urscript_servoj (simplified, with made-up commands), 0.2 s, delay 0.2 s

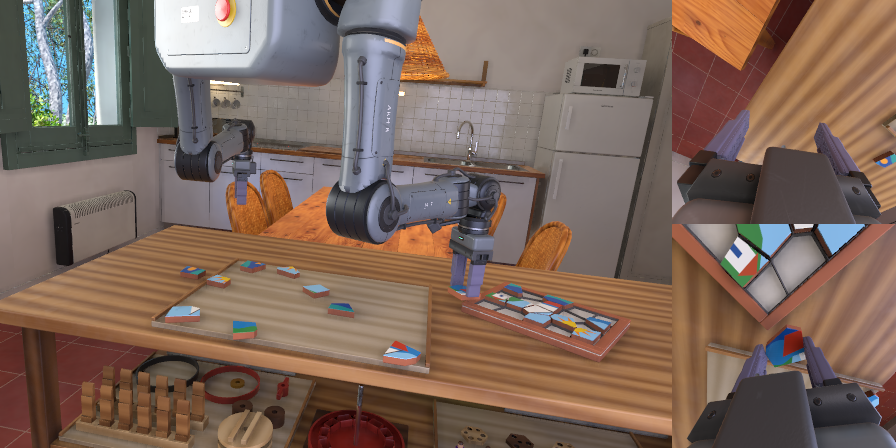R joints -8 2 1 103 20 -96 13, 382 -286 73, 0 0 -100, -55 -84 0, 54. L joints 5 4 35 97 3 -104 -72, 389 495 133, 0 0 -100, -57 -82 0, 94. Torso joints 595. Base. Camera -558 -682 423, 75 62 -23, 65 -76 7
right: servoj([-0.1367, 0.0339, 0.0108, 1.8016, 0.3441, -1.6762, 0.2330])
right: rq_move(110)
left: servoj([0.0922, 0.0736, 0.6027, 1.6957, 0.0441, -1.8151, -1.2507])
left: rq_move(0)
set_torso([0.595])
set_base([0.000, 0.000, 0.0000])

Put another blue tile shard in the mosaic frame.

right: servoj([0.1441, 0.0368, 0.1499, 1.4901, 0.2267, -1.6418, 0.0520])
right: rq_move(118)
left: servoj([0.0931, 0.0736, 0.6026, 1.6947, 0.0441, -1.8157, -1.2507])
set_base([0.000, 0.000, 0.0004])
